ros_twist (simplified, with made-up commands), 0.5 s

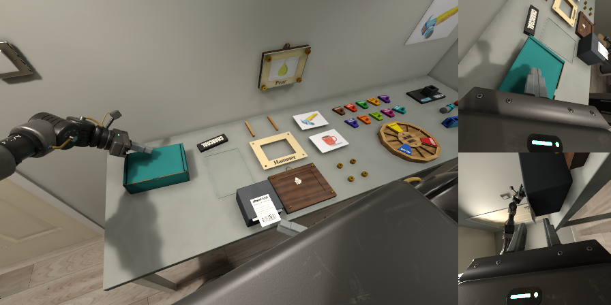R 225 -261 73, 75 66 0, 0 0 -100, 34. L 652 31 115, -15 -75 -64, -95 -6 29, 0. Base. Head -26 52. Camera 118 -33 670, 56 -27 -78, -44 -90 0

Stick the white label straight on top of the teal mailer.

right_twist: {linear: {x: 0.041, y: 0.037, z: 0.000}, angular: {x: 0.00, y: 0.00, z: 0.00}}
right_gripper: {position: 0.034}
left_twist: {linear: {x: -0.001, y: 0.001, z: -0.001}, angular: {x: 0.00, y: 0.00, z: 0.00}}
left_gripper: {position: 0.000}
cmd_vel: {linear: {x: 0.000, y: 0.000}, angular: {z: 0.000}}
head: {pan: 0.00, tilt: 0.00}
